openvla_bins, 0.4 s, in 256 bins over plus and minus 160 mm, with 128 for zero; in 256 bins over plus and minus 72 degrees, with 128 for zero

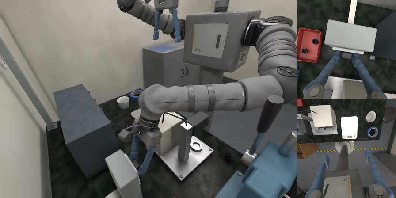R 84 -289 644, 8 84 54, -68 -36 65, 124. L -38 232 482, -22 92 33, -59 -40 70, 40. Camera 553, -7 -84 -54

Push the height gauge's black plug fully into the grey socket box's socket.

128 128 128 128 128 128 255 130 126 127 128 128 128 123
